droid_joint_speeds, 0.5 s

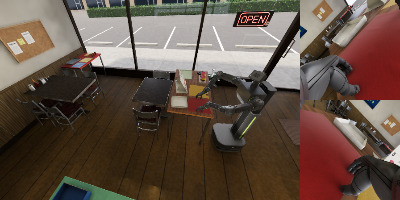R joints 91 56 -123 102 39 -41 78, 547 -275 13, 0 0 -100, 100 -2 0, 40, tips 13 12 105, 18 64 105, 3 65 105, -10 65 102, -23 67 92. L joints 84 17 -114 82 48 -45 73, 592 7 12, 1 0 -100, -96 29 -1, 40, tips 13 -13 104, 18 -65 105, 3 -65 105, -10 -65 102, -23 -67 92. Torso joints 696. Base. Camera 1121 1317 1401, 11 -74 -67, -99 -9 -6

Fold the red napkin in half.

[0.00, 0.00, 0.00, 0.00, 0.00, 0.00, 0.00, 0.71, 0.000, 0.008, 0.000, 0.001, -0.013, 0.000, 0.000, -0.014, 0.000, 0.000, -0.014, 0.000, 0.000, -0.014, 0.000, 0.00, 0.00, 0.00, 0.00, 0.01, 0.00, 0.00, 0.69, 0.000, -0.007, 0.000, 0.000, 0.011, 0.001, 0.000, 0.012, 0.000, 0.000, 0.014, 0.000, 0.000, 0.015, 0.000, 0.000, 0.000, 0.000, 0.000]
